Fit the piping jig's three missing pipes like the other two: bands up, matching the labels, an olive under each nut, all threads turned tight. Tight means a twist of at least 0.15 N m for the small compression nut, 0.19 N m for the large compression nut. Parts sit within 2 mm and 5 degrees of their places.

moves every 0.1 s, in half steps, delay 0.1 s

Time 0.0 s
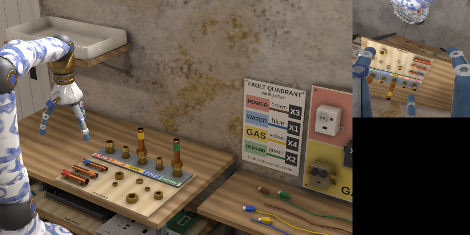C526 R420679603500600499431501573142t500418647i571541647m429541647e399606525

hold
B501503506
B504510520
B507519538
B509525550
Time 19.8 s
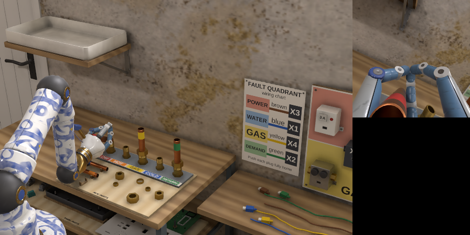C526 R438719678548480586588505452000t500488641i510501640m500499642e408651609

R504488498i486496492m518490484
R508482495m519490484
R508480495i485496492
R505484496
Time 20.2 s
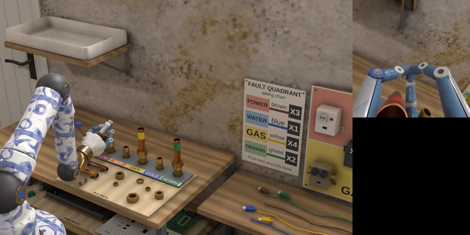C526 R439716677548480586588505452000t500488641i510501640m500499642e409649608

R503490499t500494505i505507506m496503504
Ri504507506
hold
Rt500500502i500501503
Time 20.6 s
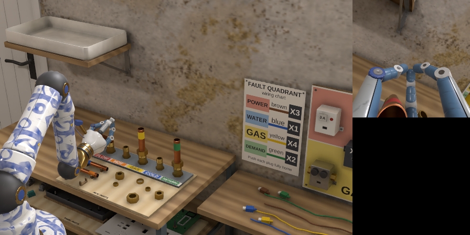C526 R439714677548480586588505452007t500483645i513507645m497501646e409647607

Rt500503501i498499501
Rt500504500i496498500m500501500
Rt500505500i495497500
Rt500505500i495498500
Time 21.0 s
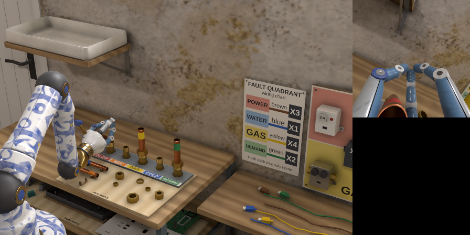C526 R439714677548480586588505452005t500486646i511506647m496502646e409647607

Rt500505500i495497500
Rt500505500i494497499m501500500
R502498501497500501500t500506500
R503494502494500501500t500505499i496498498m502499499
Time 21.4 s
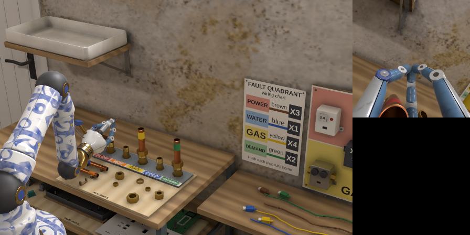C526 R439714677548480586588505452000t500490647i508505648m495503647e409647607

R504490505493500503500t500505497i493496496m506496496
R505490508492500502500t500505497i492495496
R506490509489500503500
R509490508489500503500m506496497
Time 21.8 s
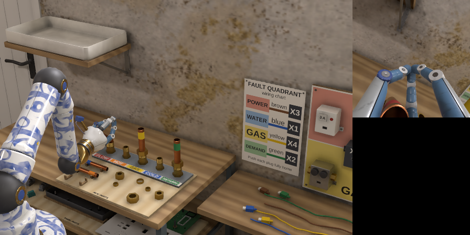C526 R440712678548486587588503452000t500492647i507504648m495503647e408643604

R508490510489500503500
R510492511488500504500
R510492511488500504500i493496496
R508492510489500503500
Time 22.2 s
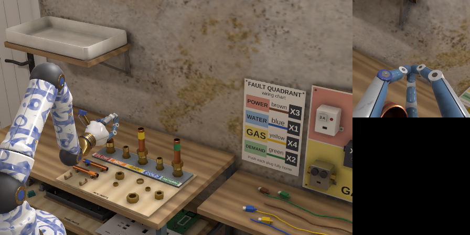C526 R442711681548494587587501452000t500492647i507503648m495503647e408638600

R505494508492500502500i494496496m505496496
R504496505494500501500t500504497
Rm505497497
hold
